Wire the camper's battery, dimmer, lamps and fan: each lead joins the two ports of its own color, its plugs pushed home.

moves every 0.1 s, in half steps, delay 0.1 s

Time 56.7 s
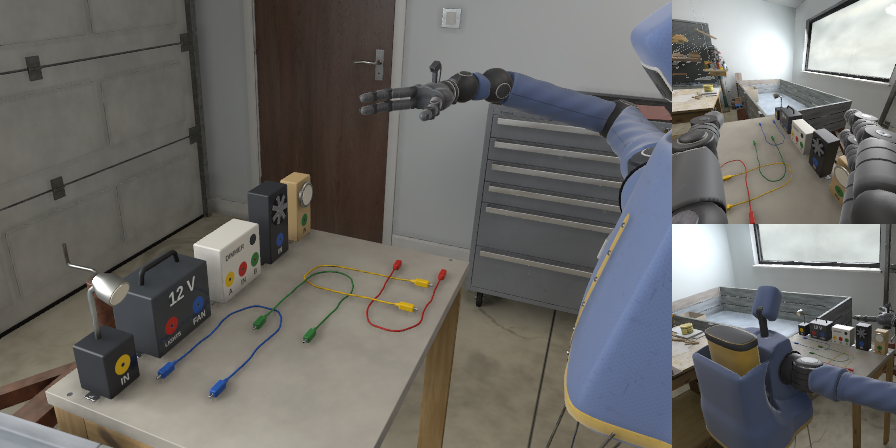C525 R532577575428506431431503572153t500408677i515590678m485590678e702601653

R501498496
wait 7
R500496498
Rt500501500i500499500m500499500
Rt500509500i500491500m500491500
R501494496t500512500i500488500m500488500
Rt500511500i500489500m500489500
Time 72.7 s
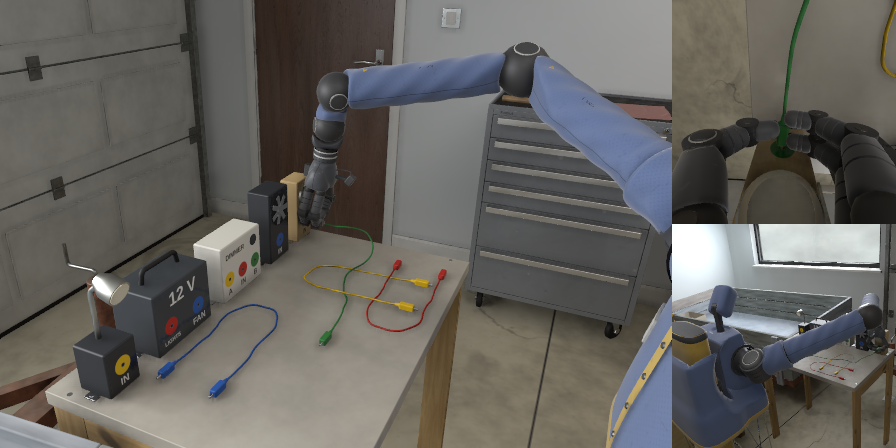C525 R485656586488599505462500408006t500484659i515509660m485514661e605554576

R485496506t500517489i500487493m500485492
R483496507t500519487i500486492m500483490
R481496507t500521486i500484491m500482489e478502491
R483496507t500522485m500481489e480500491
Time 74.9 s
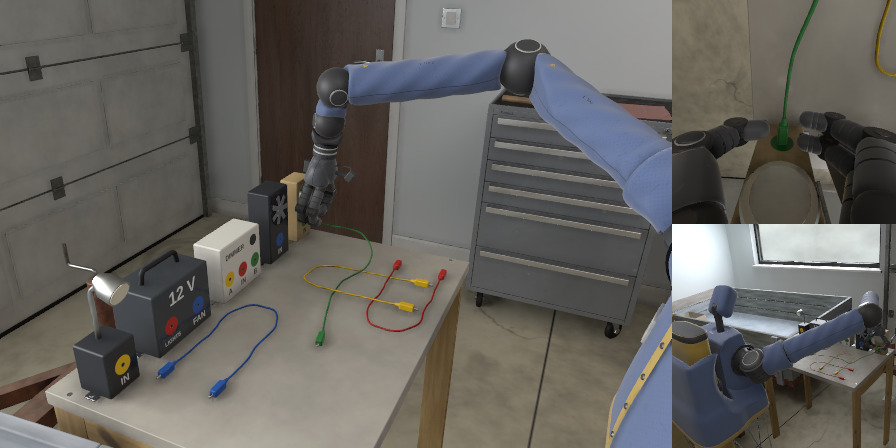C525 R486652585488599505462500407035t500471659i515528660m485528660e605552576

R563460432522450509500
R558472427535440517500
R550484428543436520500
R544490431550434521500e584500518
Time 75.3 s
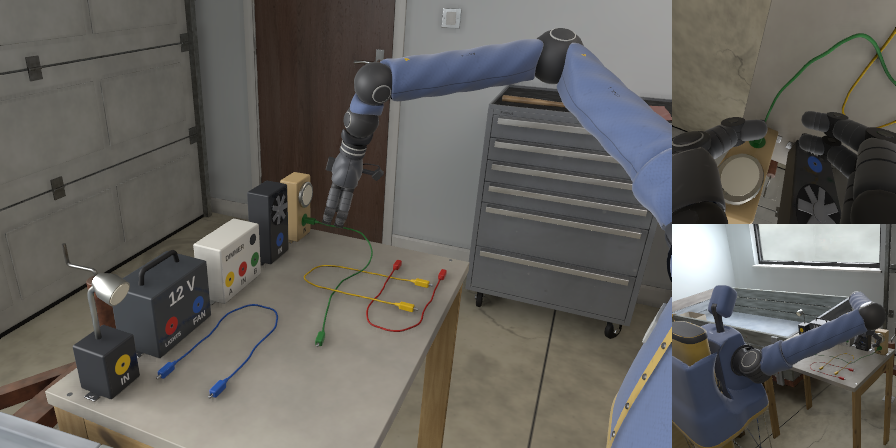C525 R497645573477596516492514401039t500469659i515530660m485530660e623547579

R540494431553434518500e571502514
R540494431555436514500
R540496431555436504500
R539496434554436494500
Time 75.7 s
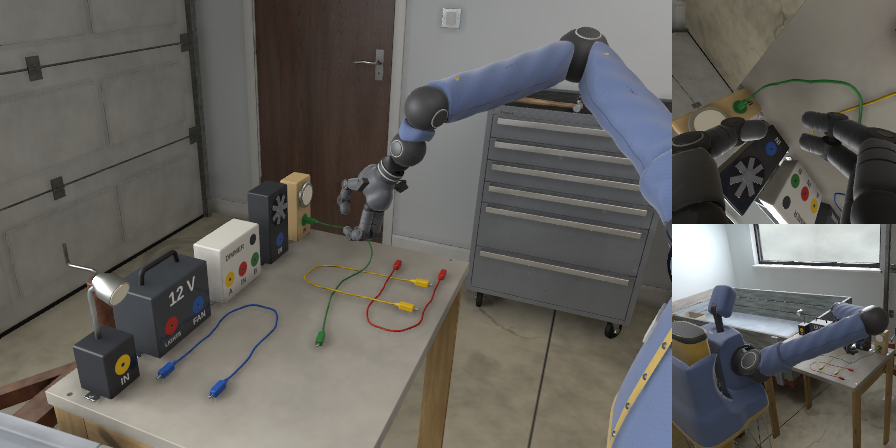C525 R506643558450579535536556425039t500469659i515530660m485530660e637546582

R535496434550436482500e512492500
R536496432545434473500e505480491
R534496432541434466500
R534496432539434462500
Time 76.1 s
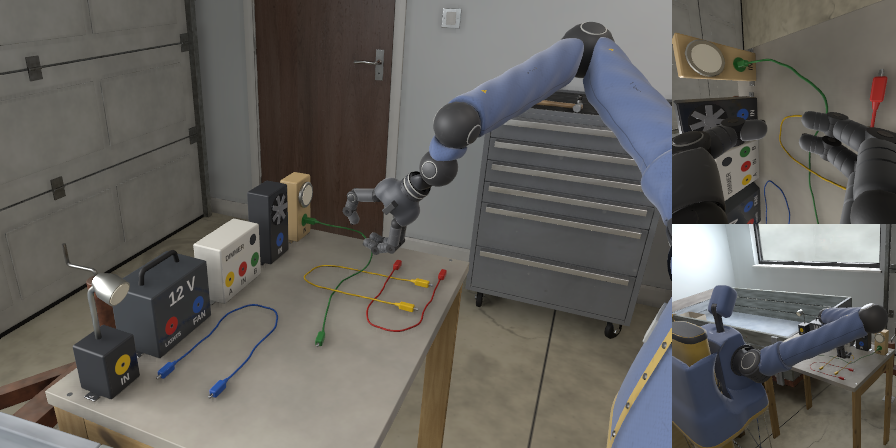C525 R514643545443574537569567473039t500469659i515530660m485530660e639543581

R534498432534432458500
R533498434525434454500e492472485
R529498439516434447500e487466482
R525498440508434442500e479468481
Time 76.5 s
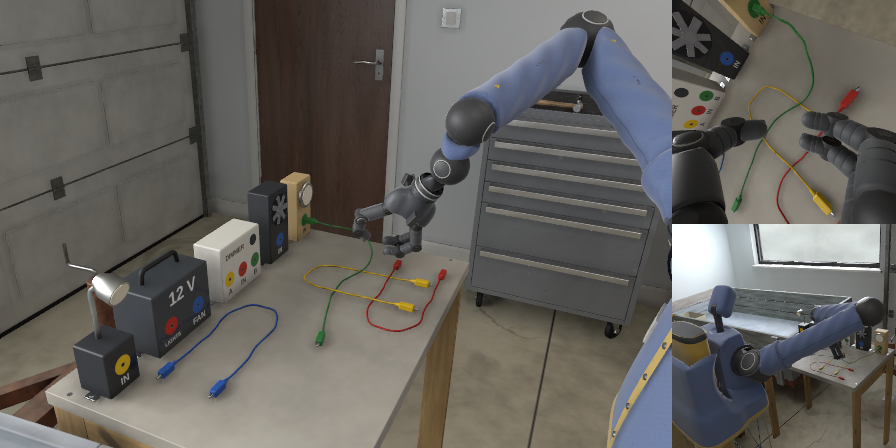C525 R521643531451582529587543526039t500469659i515530660m485530660e637537578

R525500440499434441500e471474482
R526502442491436441500e456478478
R526508442485438442500e442482476
R525514438482436444500e430490476
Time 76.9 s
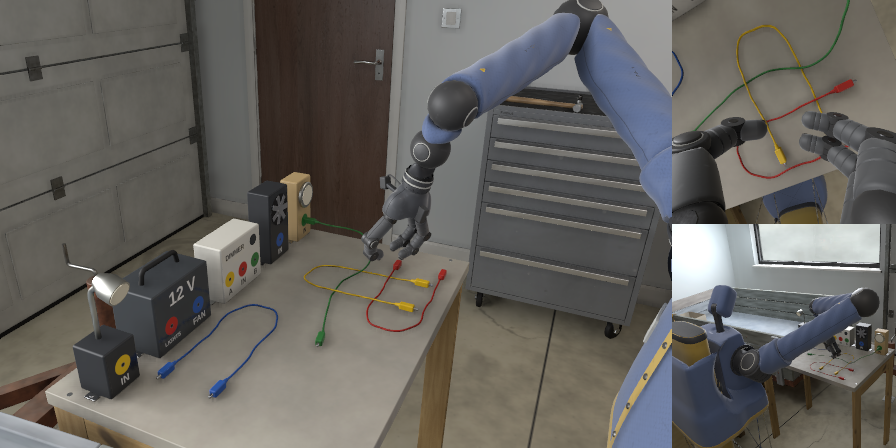C525 R528645519479597512574508566039t500469659i515530660m485530660e629530573

R523524440481440454500e428498478
R522534446483446466500
R520542459489458477500
R513544476494476489500
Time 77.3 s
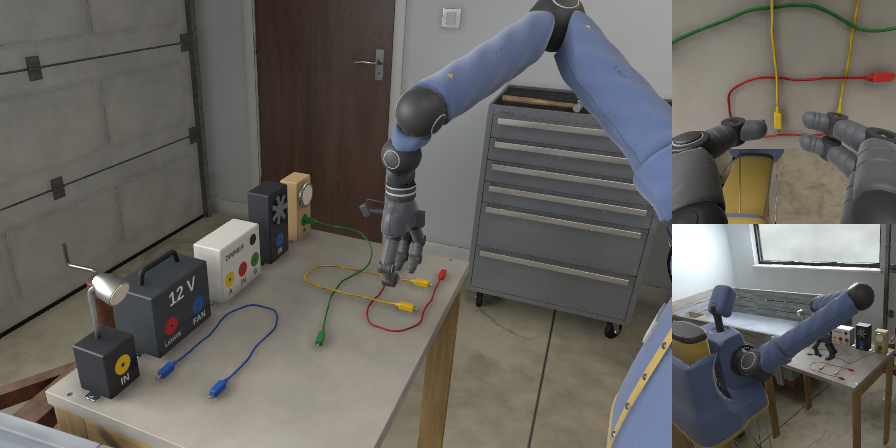C525 R533652507506600498542499591039t500469659i515530660m485530660e615528567

R506534487497490496500
hold
R502500498
hold
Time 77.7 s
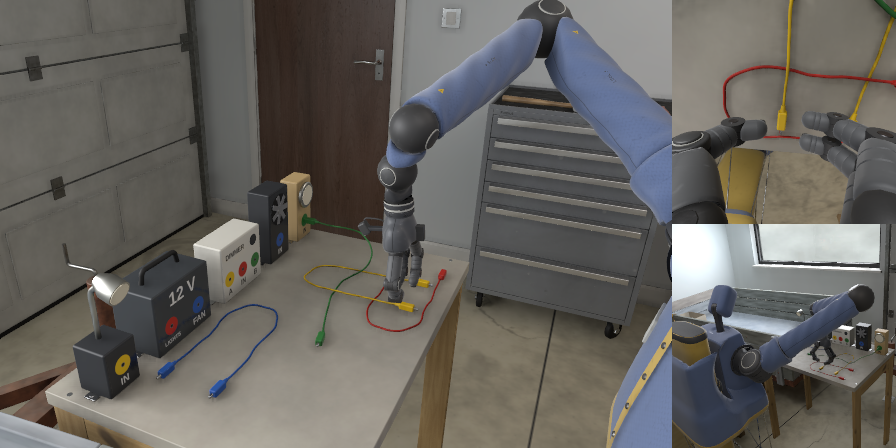C525 R534658505510599497534499594039t500469659i515530660m485530660e609531567

hold
R501516496t500507500i500495500m500495500
R503536493500498500500e487520506
R503544493i500495500m500495500e485524508
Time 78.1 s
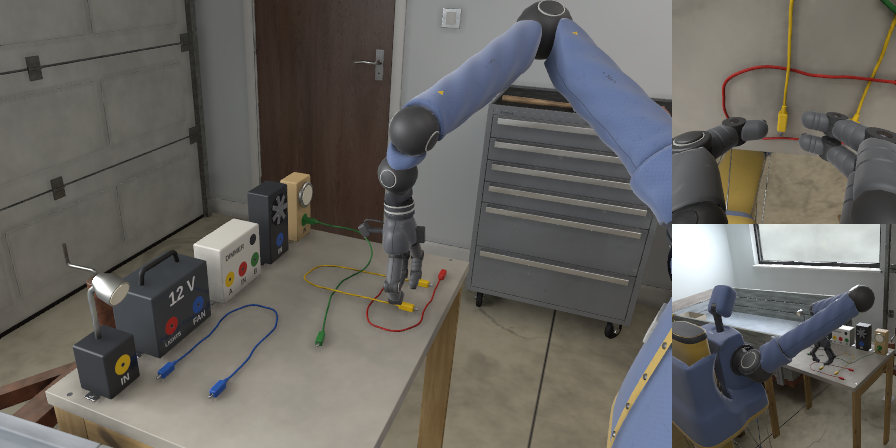C525 R535659505510599497535500594037t500470659i515529660m485529660e609532568

R501538496i500495500m500495500e487524508
R502524498t500501500i500495500m500495500e493520509
R502514498t500501500i500495500m500495500e497512507
Rt500502500i500495500m500495500
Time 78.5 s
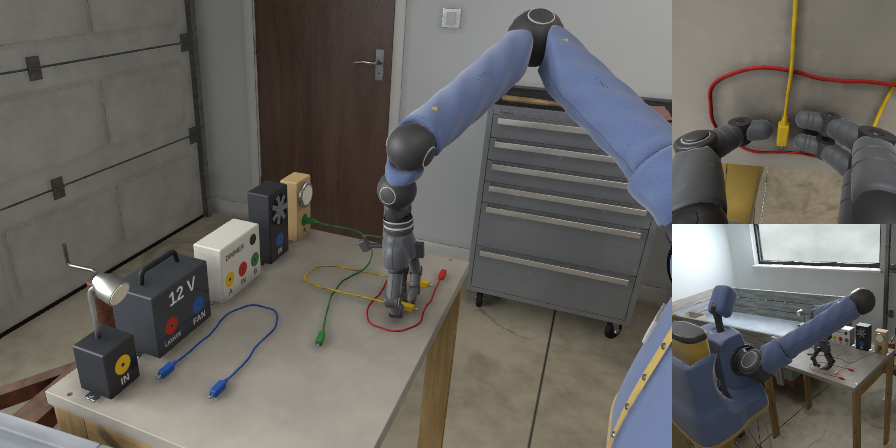C525 R535667504510599497534500594024t500476659i515522660m485522660e606536568

Rt500503500i500496501m500495500
Rt500504500i500496501m500495500
Rt500504500i500496501m500495500
Rt500504500i500496501m500495500
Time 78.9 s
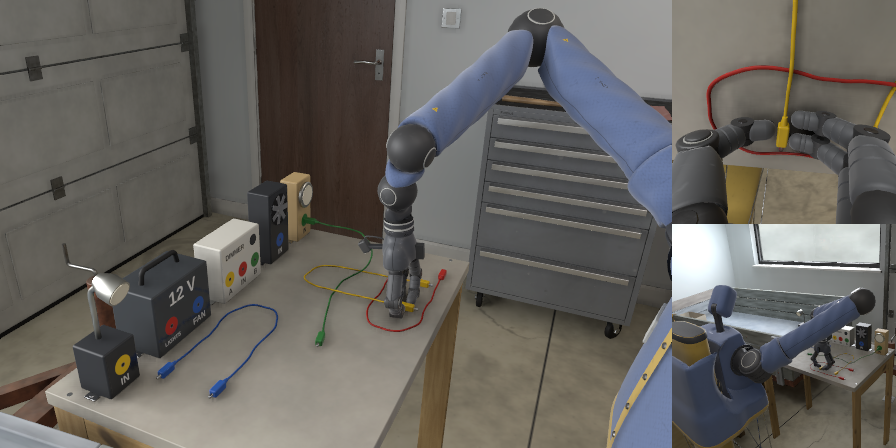C525 R535668504510599497534500594015t500479659i515517659m485516660e606536569

Rt500504500i500496501m500495500
Rt500499500i500496501m500499500
Ri500496501
Rt500504498i500498499m500496498
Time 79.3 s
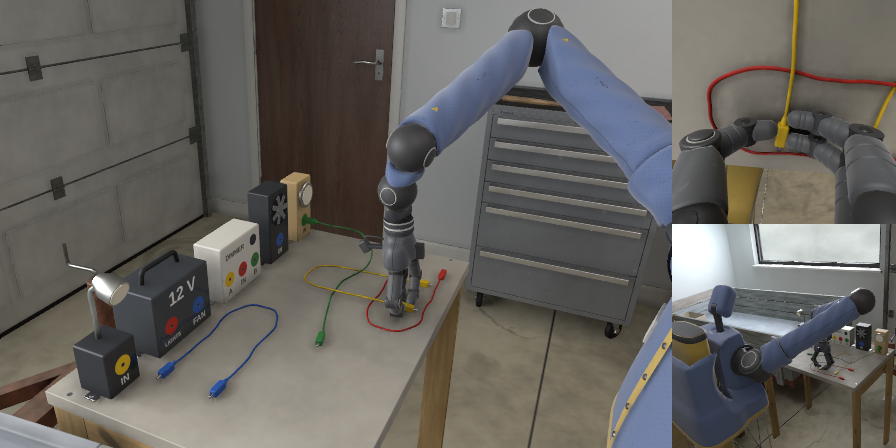C525 R535668504509600497534500594010t500481659i515513660m485514661e606536569

Rt500513493i500494496m500490494
Rt500520488i500489493m500484491
Rt500521487i500485492m500482490
R502494498
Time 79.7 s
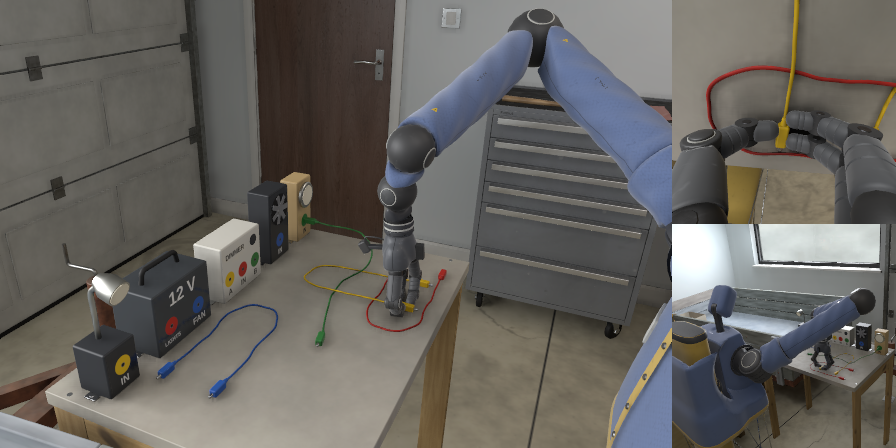C525 R535668504510599497534500594006t500483658i515511658m485513660e606536569

R499476496500502500500
R495454497500508502500t500520487i500485492m500481490
R489432496506528511500
R483422492512550525500e546468499
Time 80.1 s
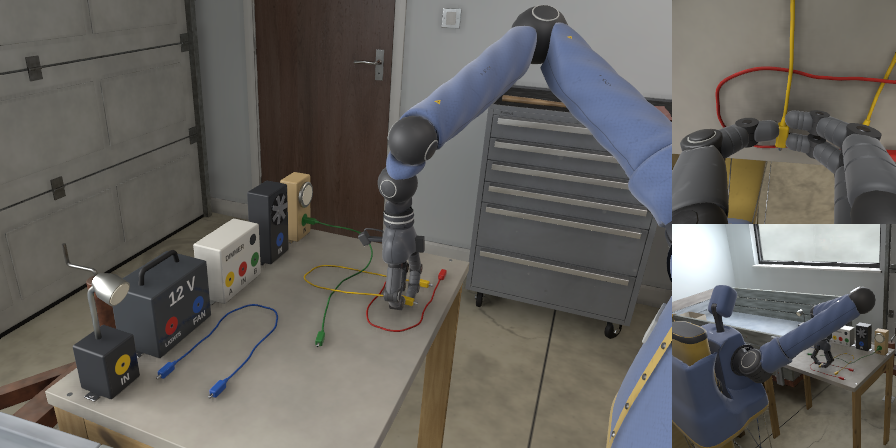C525 R534662504508600497538500592006t500484658i515510658m485513660e607534568

R474430490514562536500e549472501
R462442488511566547500e539482502
R454458487506566554500e529494506
R449470485500564557500e511502504
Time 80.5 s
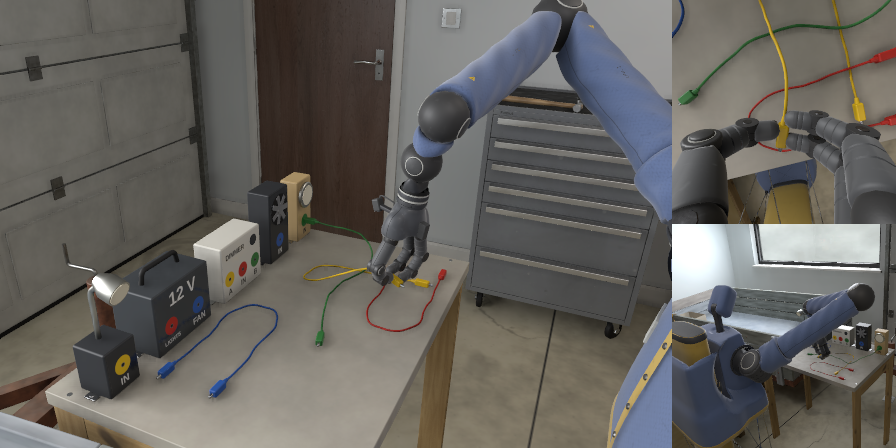C525 R528650503485599506570506571005t500484658i515510659m485513660e616528568

R447480486492564558500e499510504
R443486486484566557500e482514503
R439490485473566551500e470522500
R437494485466566543500e462522500
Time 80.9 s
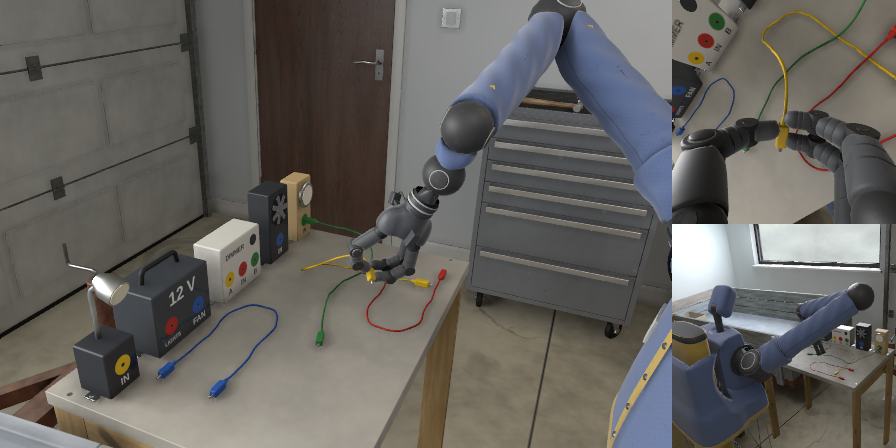C525 R515644500450585517585545525005t500484658i515510659m485513660e615528567

R435498487459566536500e462524500
R436502489454564531500e464528501
R434504490448564528500e464534503
R434506490447564526500e462534504
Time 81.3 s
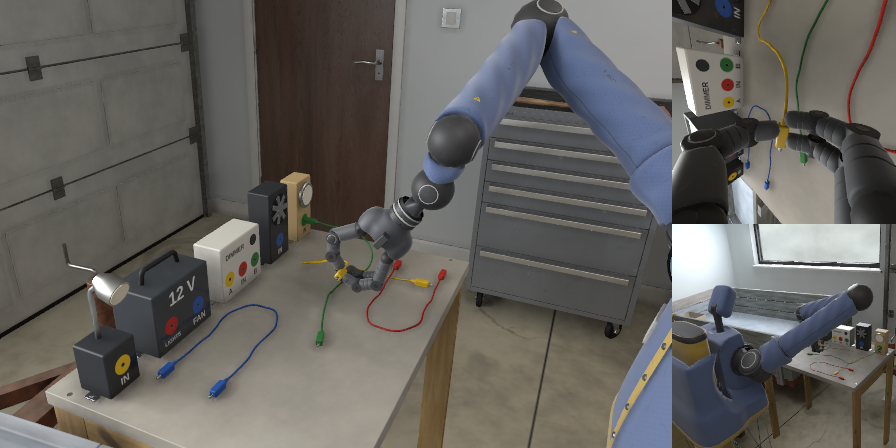C525 R502644498439577518574563477005t500484658i515510659m485513660e607531566

R432508492446564514500e459530498
R432510494445562500500e459526494
R431510496447562484500e451518485
R435512500449562471500e444518478
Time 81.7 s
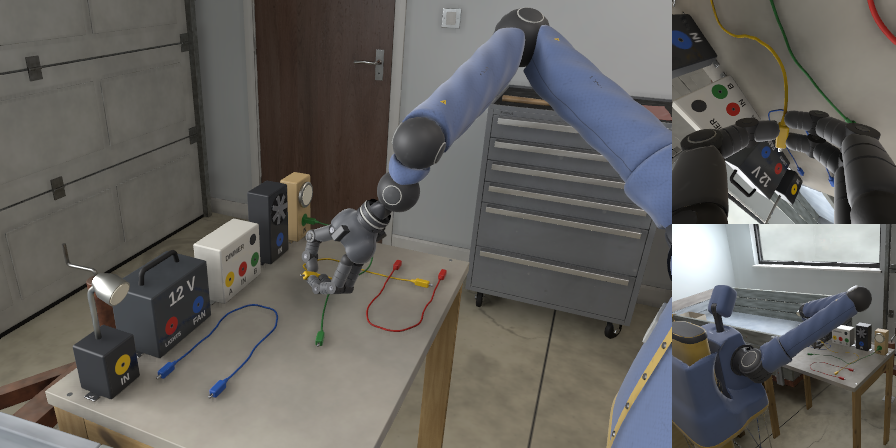C525 R486647497443580516541545421005t500484658i515510659m485513660e597535564

R434514502454564464500e428520466
R434516508462564459500e415524458
R431520510469564458500e401530448
R429522515474562461500e398536442
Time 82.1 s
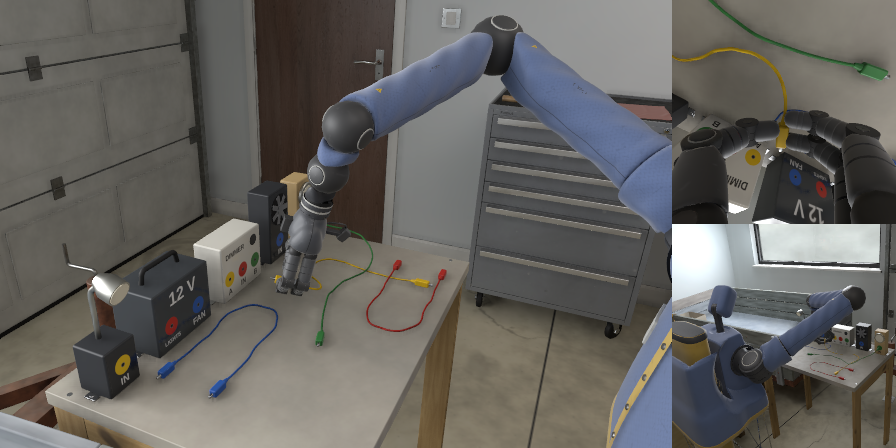C525 R473651498473596507505509401005t500484658i515510659m485513660e582539557

R432524518484554474500e415536448
R437518522492542487500e436518451
R446510520499524496500e455496454
R458500516502508500500e469494466
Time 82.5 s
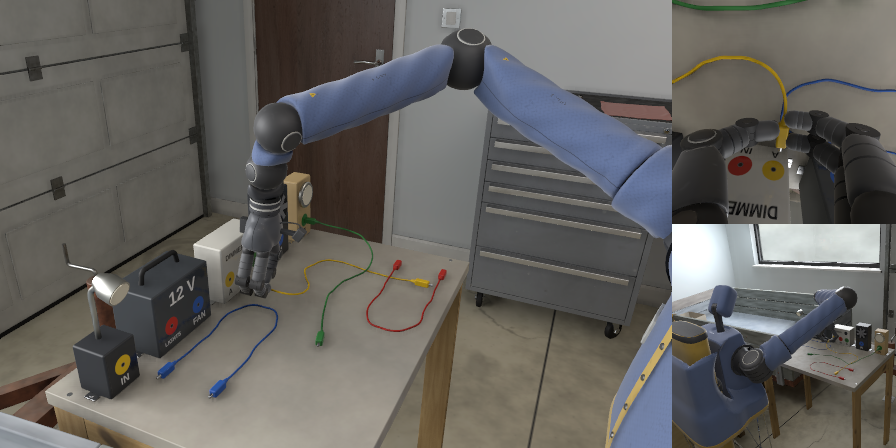C525 R459657502492600502471499404005t500484658i515510659m485513660e565544546

R475498510e483502482
Re493508497
hold
hold
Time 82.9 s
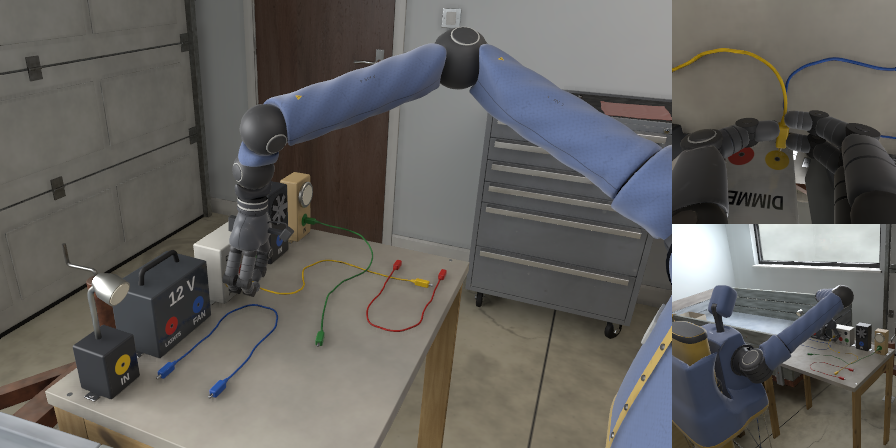C525 R455657504492600503469500405005t500484658i515510659m485513660e561543541

R494496499500506500500
R486496504500510500500
R484496504500508500500
R488498504
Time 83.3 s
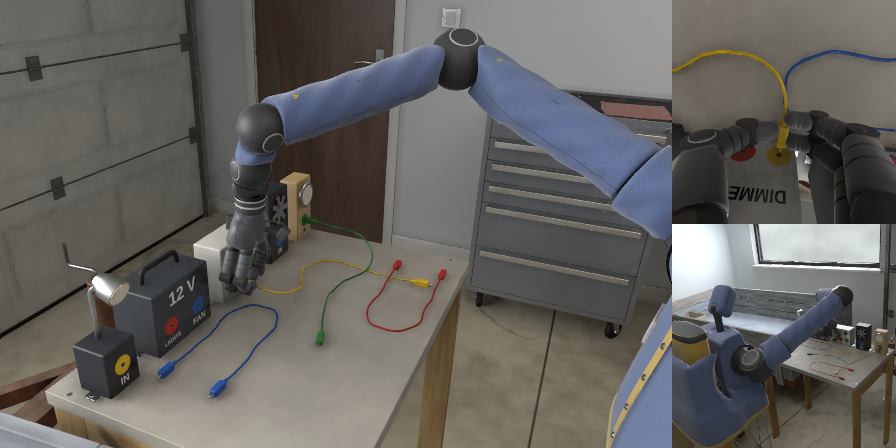C525 R453657505493600503465500406005t500484658i515510659m485513660e560544541

R490498501
R488496504
R488496504
R484496504
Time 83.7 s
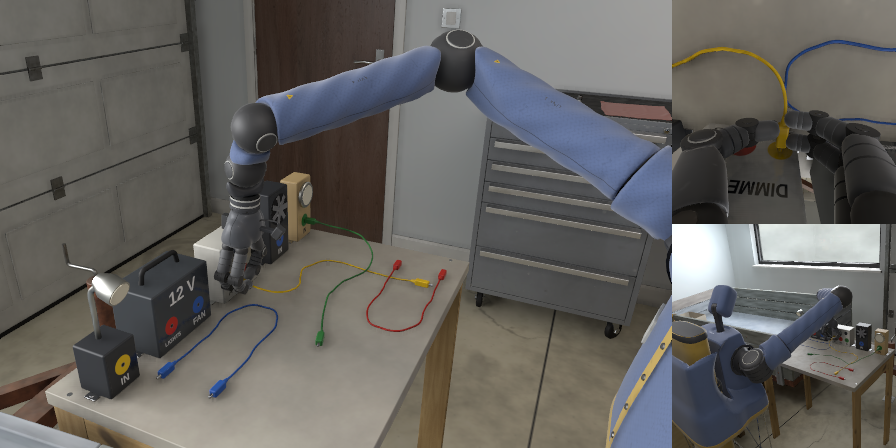C525 R451657506493600503465500406005t500484658i515510659m485513660e559544540

R481496507t500521486i500485492m500480488
R483494507e490502489
R488494504
hold
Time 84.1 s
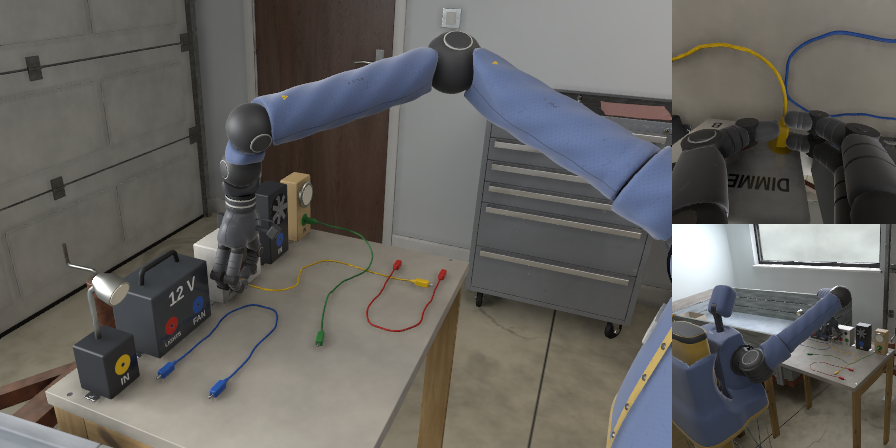C525 R448657507493600503465500406005t500484659i515510659m485513661e557545538

R496494501
R502494498
hold
R502494498
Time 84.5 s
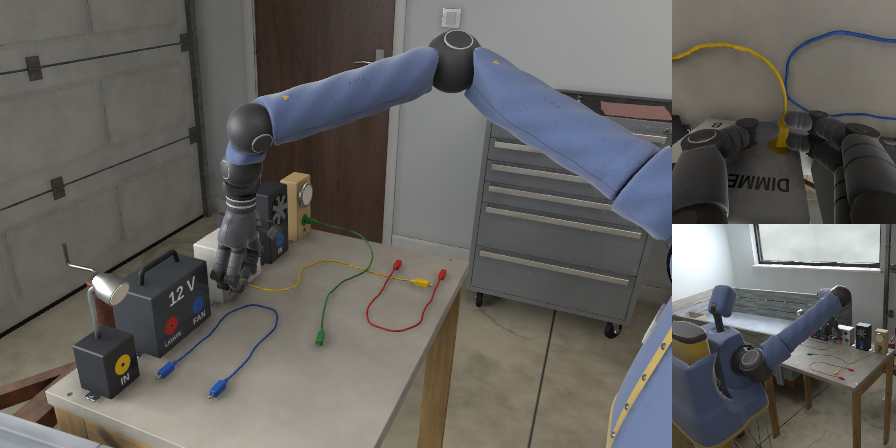C525 R449657507493600503465500406005t500484659i515510659m485513661e557544538

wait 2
R504496497t500519488i500487493m500482490
Rt500509494i500497497m500493494
Rt500497499i500508501m500505498
Rt500493500i500512502m500509499
R503496495t500492500i500513502m500509499
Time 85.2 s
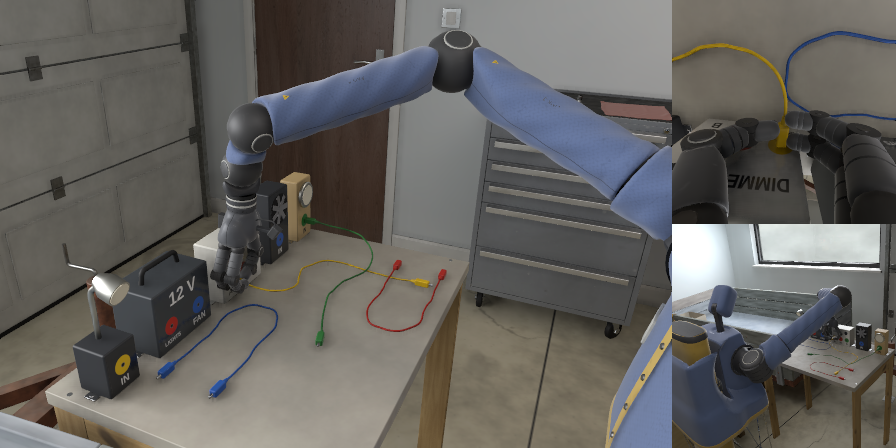C525 R449657507493600503465500406007t500483658i515511658m485514661e558544538

Rm500507500
Rt500498500i500503500m500503500
R506490497t500496500i500504500m500504500
R521472493t500493501i500507500m500507500
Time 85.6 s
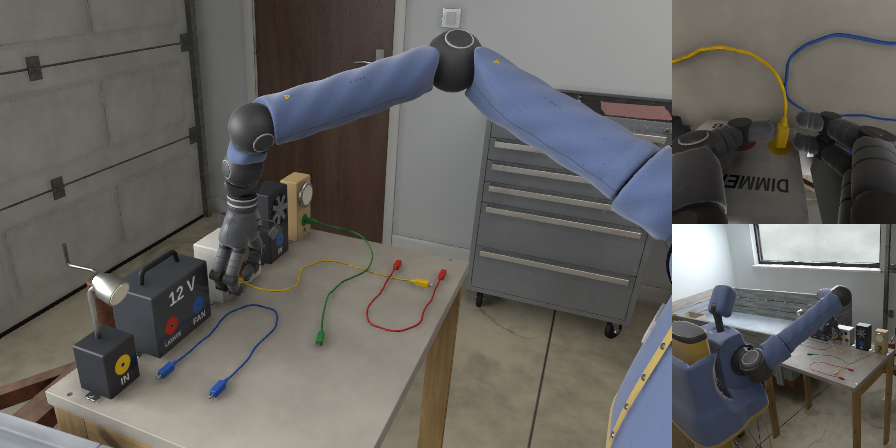C525 R449657506492600503465500406025t500476658i515523660m485523660e558544539

R543454492501504504500t500493500
R575448499502516514500i500504500e576472559
R595454510504526526500e609468581
R594470520506530538500e622478587
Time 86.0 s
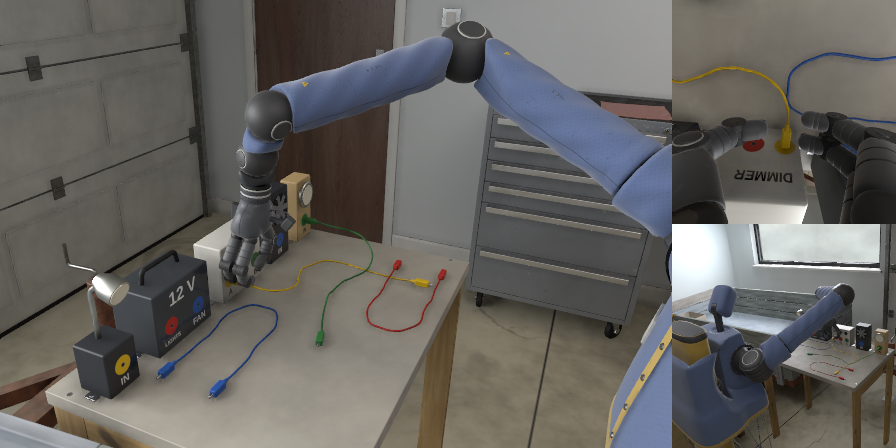C525 R458650506488599504460499408038t500469658i515529660m485529660e567539545

R582484522507532545500e620498585
R579492527506534554500e622518587
R579494531503538560500e620530583
R588492537496542557500e616536576
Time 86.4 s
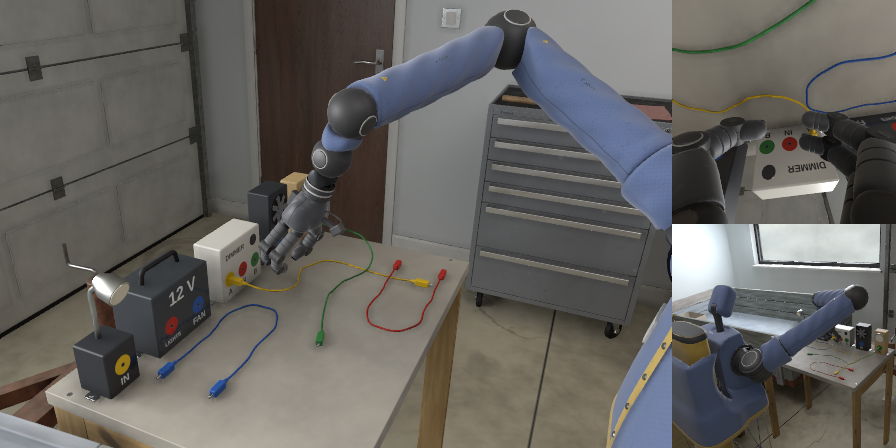C525 R473645511464592513444490418039t500468658i515530660m485530660e593537563

R595492540489546548500e607538565
R598496548481550533500e596532550
R599498552473554520500e588522537
R593496553468554505500e579508527
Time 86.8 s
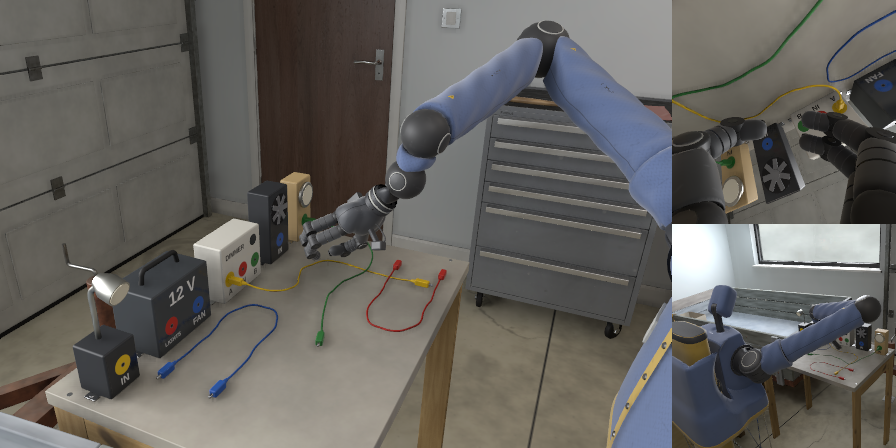C525 R493643521437573526428459444039t500468658i515529660m485530660e615543576

R584498548466550489500e567494514
R576500547464548473500e551476501
R572502548461548457500e527474494
R570504548462548447500e505482493
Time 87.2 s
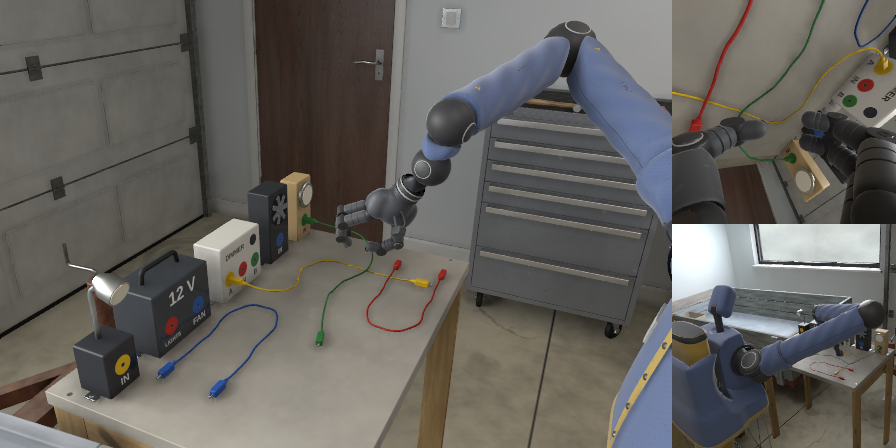C525 R512644532451582528413454484039t500468658i515529660m485530660e630542579

R570512546465546443500e488476488
R565524543470542450500e479474483
R558532538478538461500e480490491
R544542526488526475500e484514504
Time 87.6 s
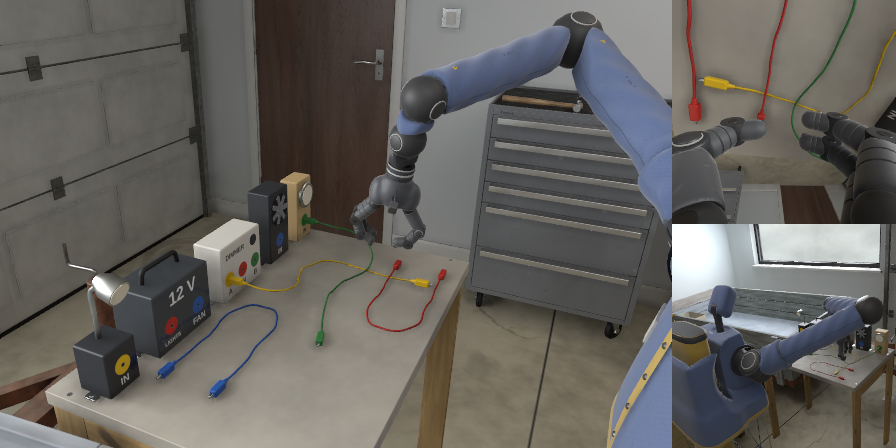C525 R527648542491598515403488522039t500468658i515529660m485530660e630537577

R526546514496514488500e487526510
R511534506499506496500e491520507
hold
R502500498
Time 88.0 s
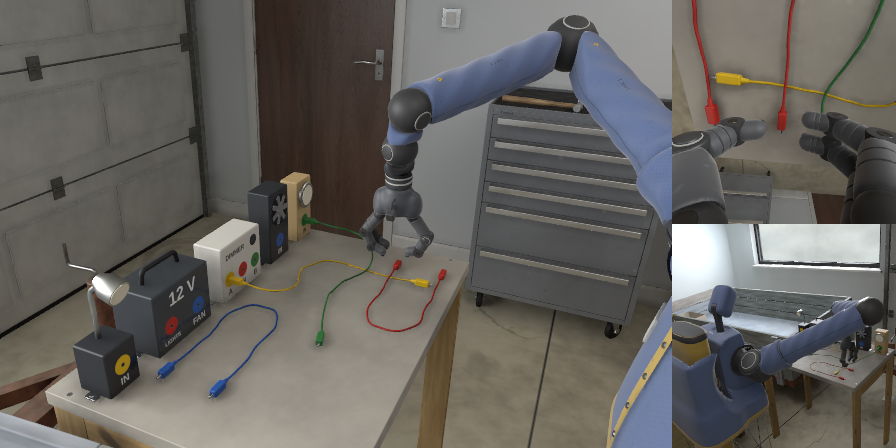C525 R534657546503599510406499535039t500468658i515529660m485530660e628540578

hold
hold
R502516500500498500500t500506500i500495500m500495500
R503534504500496500500
